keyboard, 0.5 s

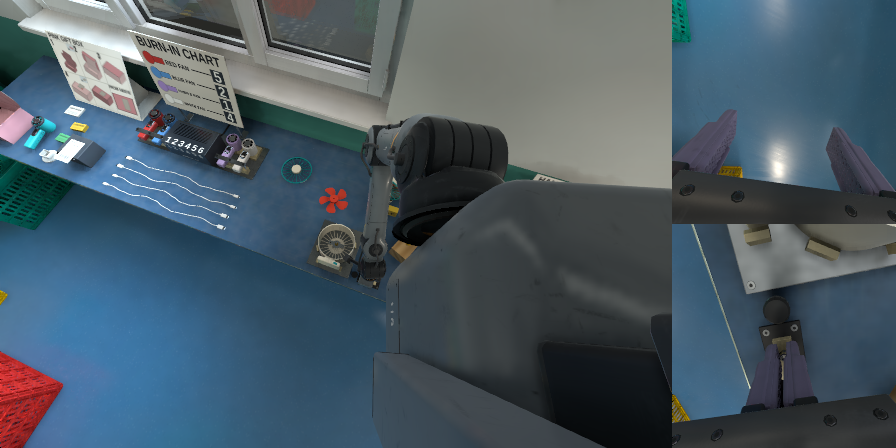R 115 984 158, 0 100 0, 35 0 94, 8. L -192 816 -402, -13 99 3, 50 4 86, 94. Base. Head -86 69. Camera 1014, 0 93 36, 100 0 0

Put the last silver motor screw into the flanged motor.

R> a27 r64 w28 x8
